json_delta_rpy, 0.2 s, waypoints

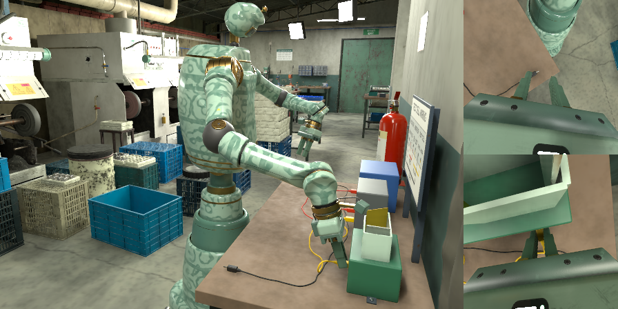R 423 -619 54, 33 -6 -94, -19 -98 0, 13. L 339 198 130, -32 -21 -92, -55 83 0, 36. Base. Camera 287 -1445 510, -16 96 -23, 99 17 0

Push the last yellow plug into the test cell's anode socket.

{"right": {"position": {"x": 11.1, "y": -2.2, "z": 0.6}, "rotation": {"roll": 0.0, "pitch": -1.2, "yaw": -0.4}, "grip": 0.00}, "left": {"position": {"x": 2.0, "y": -1.0, "z": -0.9}, "rotation": {"roll": 0.1, "pitch": 0.2, "yaw": 0.0}}}
